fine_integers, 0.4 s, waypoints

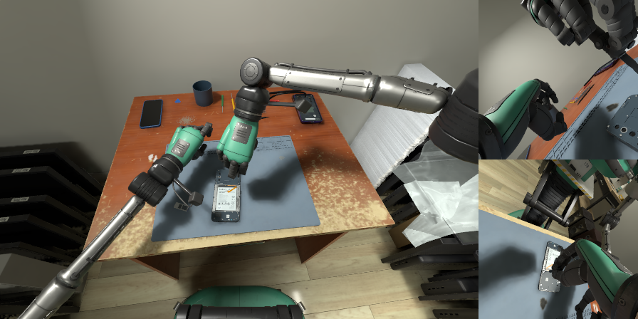R 431 -4 846, 9 7 -99, -95 31 -7, 0, tips 13 38 124, 21 48 122, 4 54 123, -9 33 67, -19 34 62. L 549 95 824, 73 -26 -63, -52 38 -76, 10, tips 17 -29 107, 18 -65 108, 6 -43 74, -10 -40 66, -21 -40 60. Base. Head 0 44. Camera 148 0 1258, 60 0 -80, 0 -100 0
43056,-376,84562,-17745,24490,52,0,1274,3821,12448,2062,4813,12248,411,5413,12281,-878,3257,6724,-1930,3408,6237,54856,9545,82428,-12076,21022,-8734,1043,1731,-2887,10655,1775,-6536,10808,590,-4325,7390,-966,-3991,6583,-2093,-3952,5953,0,0,0,25,7664

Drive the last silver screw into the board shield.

43053,-420,84639,-17350,24836,-84,45,1097,4606,12174,2026,4665,12203,485,4799,11953,-901,3256,6685,-1834,3420,6263,54833,9594,82422,-12076,21023,-8734,1032,1735,-2837,10682,1783,-6472,10797,584,-4333,7409,-972,-4027,6509,-2159,-3927,5875,-6,4,1,38,7662
